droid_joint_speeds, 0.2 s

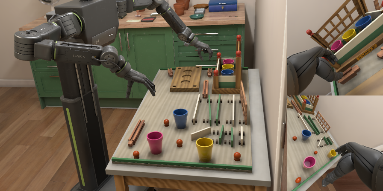R joints 110 75 -123 114 92 -39 -4, 480 -279 320, 0 0 -100, 77 64 0, 81, tips 13 -10 103, 18 89 104, 3 90 105, -11 90 102, -24 88 86. L joints 80 84 -142 69 79 16 33, 378 655 129, 17 4 -98, -94 -30 -18, 32, tips 13 -17 104, 20 -62 106, 5 -62 105, -8 -33 55, -18 -33 50. Torso joints 848. Base. Camera 1189 -1333 910, -50 76 -43, 86 51 -10

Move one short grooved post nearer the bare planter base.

[0.01, 0.03, 0.00, 0.03, -0.03, 0.00, 0.01, 0.00, 0.000, 0.000, 0.000, 0.000, 0.000, 0.000, 0.000, 0.000, 0.000, 0.000, 0.000, 0.000, 0.000, 0.000, 0.000, -0.95, -0.65, 0.10, -0.84, 0.36, 0.58, 0.42, 0.60, 0.000, 0.000, 0.000, 0.000, 0.000, 0.000, 0.000, 0.000, 0.000, 0.000, 0.000, 0.000, 0.000, 0.000, 0.000, 0.004, 0.000, 0.000, 0.00]
